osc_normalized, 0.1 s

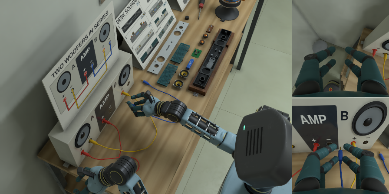R 591 -274 115, 91 -1 -41, -1 -100 1, 15, tips 19 -16 131, 19 15 131, -19 12 131, -19 -12 131. L 533 153 197, 61 28 -74, 42 -91 0, 22, tips 19 19 131, 19 -20 131, -19 -19 131, -19 19 131. Base. Camera 142 387 1266, 29 -50 -81, -87 -49 -1

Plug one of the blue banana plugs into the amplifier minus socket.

[0.035, 0.057, -0.048, 0.004, -0.005, 0.016, 0.73, 0.000, 0.000, 0.000, 0.000, 0.000, 0.000, 0.000, 0.000, 0.000, 0.000, 0.000, 0.000, 0.000, 0.000, 0.000, 0.000, 0.000, 0.000, 0.61, 0.000, 0.000, 0.000, 0.000, 0.000, 0.000, 0.000, 0.000, 0.000, 0.000, 0.000, 0.000, 0.000, 0.000, 0.000]
